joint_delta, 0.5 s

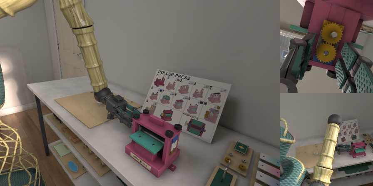R joints 122 -1 10 108 -112 -81 -17, 793 -323 115, 49 -85 -18, 86 50 -1, 44. Torso joints 618. Base. Camera 634 -856 442, 30 89 -35, 95 -29 7

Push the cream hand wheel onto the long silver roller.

R534459584552536485498543 B500500500
